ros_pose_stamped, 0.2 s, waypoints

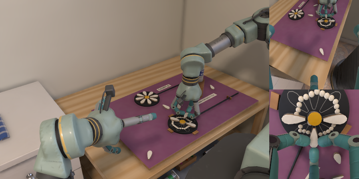R 455 -222 832, 0 0 -100, 97 -24 0, 15, tips 0 -16 133, 13 8 133, -13 7 132. L 416 127 1015, 29 -83 -48, -78 -49 39, 142, tips 0 82 147, 71 -41 147, -71 -41 147. Base. Camera 12 445 1430, 64 -57 -52, -68 -73 -3
right_pose: {position: {x: 0.4550, y: -0.2216, z: 0.8320}, orientation: {x: -0.788, y: -0.615, z: 0.000, w: 0.001}}
right_gripper: {position: 0.0150}
right_thumb: {thumb_x: 0.0000, thumb_y: -0.0161, thumb_z: 0.1331}
right_index: {index_x: 0.0132, index_y: 0.0081, index_z: 0.1326}
right_middle: {middle_x: -0.0130, middle_y: 0.0074, middle_z: 0.1321}
left_pose: {position: {x: 0.4165, y: 0.1270, z: 1.0152}, orientation: {x: 0.796, y: -0.327, z: 0.336, w: 0.382}}
left_gripper: {position: 0.1421}
left_thumb: {thumb_x: 0.0000, thumb_y: 0.0820, thumb_z: 0.1466}
left_index: {index_x: 0.0711, index_y: -0.0410, index_z: 0.1465}
left_middle: {middle_x: -0.0711, middle_y: -0.0411, middle_z: 0.1465}
base: {forward: 0.0000, left: 0.0000, turn_left: 0.000}

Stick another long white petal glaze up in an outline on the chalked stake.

right_pose: {position: {x: 0.4558, y: -0.2223, z: 0.8211}, orientation: {x: -0.790, y: -0.613, z: 0.003, w: -0.001}}
right_gripper: {position: 0.0004}
right_thumb: {thumb_x: 0.0000, thumb_y: -0.0107, thumb_z: 0.1294}
right_index: {index_x: 0.0071, index_y: 0.0023, index_z: 0.1276}
right_middle: {middle_x: -0.0074, middle_y: 0.0039, middle_z: 0.1280}
left_pose: {position: {x: 0.4169, y: 0.1272, z: 1.0150}, orientation: {x: 0.796, y: -0.327, z: 0.337, w: 0.382}}
base: {forward: -0.0004, left: -0.0001, turn_left: 0.000}
